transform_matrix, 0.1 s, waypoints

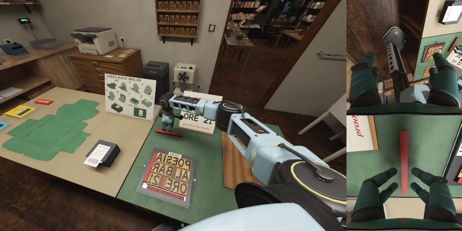R 575 -209 74, 0 0 -100, -78 62 0, 28, tips 18 -22 131, 19 22 131, -19 22 131, -19 -22 131. L 245 434 349, 0 -39 -92, 72 -64 27, 112, tips 19 66 131, 19 -66 131, -19 -66 131, -19 66 131. Base. Camera 127 -33 654, 65 -30 -70, -42 -91 0
right matrix: -0.622 -0.783 -0.002 0.575 -0.783 0.622 0.000 -0.209 0.002 0.002 -1.000 0.074; gripper: 0.028; thumb: 0.018 -0.022 0.131; index: 0.019 0.022 0.131; middle: -0.019 0.022 0.131; ring: -0.019 -0.022 0.131
left matrix: 0.695 0.719 -0.002 0.245 0.661 -0.641 -0.391 0.434 -0.282 0.271 -0.920 0.349; gripper: 0.112; thumb: 0.019 0.066 0.131; index: 0.019 -0.066 0.131; middle: -0.019 -0.066 0.131; ring: -0.019 0.066 0.131
base: 0.000 0.000 0.000

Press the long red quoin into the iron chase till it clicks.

right matrix: -0.627 -0.779 -0.003 0.575 -0.779 0.627 -0.001 -0.209 0.003 0.002 -1.000 0.049; gripper: 0.029; ring: -0.019 -0.023 0.132
left matrix: 0.702 0.713 -0.003 0.246 0.655 -0.646 -0.392 0.434 -0.281 0.273 -0.920 0.348
base: 0.000 0.000 0.001
